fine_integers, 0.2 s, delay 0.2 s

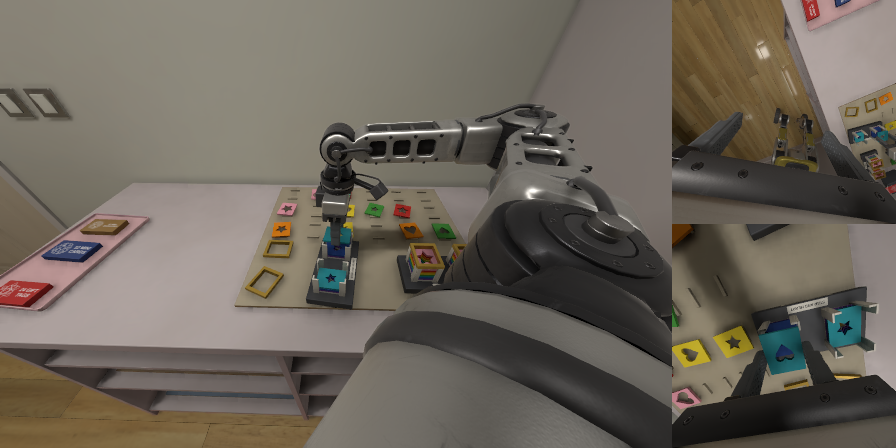R 346 -370 957, 1 0 -100, -52 85 0, 50. L 481 207 1340, 0 0 -100, 0 -100 0, 110. Base. Head -50 40. Camera 95 -65 1313, 49 -59 -64, -77 -64 0
34598,-36952,95686,-8509,30183,4,4957,48087,20657,133985,31412,18,21,11000,0,0,0,-8715,6998

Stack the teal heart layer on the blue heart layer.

34530,-36931,95188,-8530,30245,38,4566,48087,20638,133981,31410,16,13,11000,1,5,2,-8707,6992
